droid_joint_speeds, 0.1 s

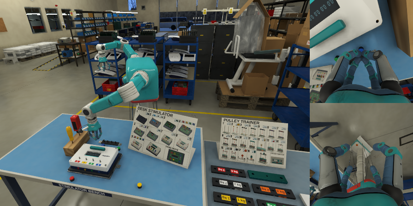R joints 109 93 -93 119 -66 89 45, 359 -360 322, -1 0 -100, -100 -1 1, 72, tips 0 -43 123, 43 0 123, 0 43 123, -43 0 123. L joints 53 97 -76 111 -88 63 23, 350 491 94, 0 -1 -100, 100 -5 0, 5, tips 0 10 123, 9 0 123, 0 -9 123, -10 0 123. Torso joints 554. Base. Camera 82 1439 800, -12 -88 -45, -99 15 -2

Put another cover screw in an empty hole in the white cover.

[0.00, 0.00, 0.00, 0.01, 0.00, 0.00, 0.00, 0.43, 0.000, 0.000, 0.000, 0.000, 0.000, 0.000, 0.000, 0.000, 0.000, 0.000, 0.000, 0.000, 0.19, -0.36, 0.13, -0.72, 0.19, 0.34, 0.96, 1.00, 0.000, 0.000, 0.000, 0.000, 0.000, 0.000, 0.000, 0.000, 0.000, 0.000, 0.000, 0.000, 0.000, 0.000, 0.000, 0.00]
